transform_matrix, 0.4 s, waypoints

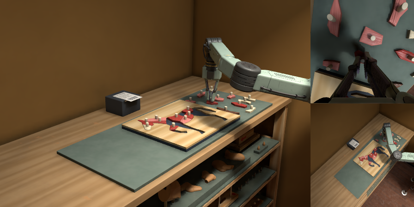R 760 18 46, -1 0 -100, -93 -38 1, 9. Base. Camera -118 1448 617, 61 -71 -34, -76 -65 0
matrix: 0.378 -0.926 -0.006 0.760 -0.926 -0.378 -0.001 0.018 -0.001 0.006 -1.000 0.046; gripper: 0.009
base: 0.000 0.000 0.000

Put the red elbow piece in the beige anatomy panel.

matrix: 0.417 -0.909 -0.005 0.759 -0.909 -0.417 -0.002 0.025 -0.001 0.006 -1.000 0.093; gripper: 0.000
